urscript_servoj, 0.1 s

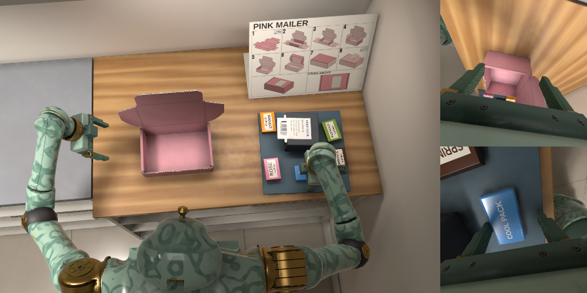R joints 9 49 1 113 104 -138 -18, 371 -411 877, -1 0 -100, -100 3 1, 81. L joints 50 37 -20 95 131 -140 -1, 498 249 1011, 1 -46 -89, 100 0 1, 100. Torso joints 342. Base. Camera 31 -75 2306, 31 -3 -95, -8 -100 1
servoj([0.1505, 0.8476, 0.0088, 1.9784, 1.8196, -2.4023, -0.3204]) # right
rq_move(66) # right
servoj([0.8678, 0.6468, -0.3440, 1.6634, 2.2917, -2.4494, -0.0145]) # left
rq_move(23) # left
set_torso([0.342])
set_base([0.000, 0.000, 0.0000])

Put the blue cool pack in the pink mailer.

servoj([0.1486, 0.8471, 0.0074, 1.9819, 1.8190, -2.4018, -0.3172]) # right
rq_move(141) # right
set_base([0.000, 0.000, 0.0001])
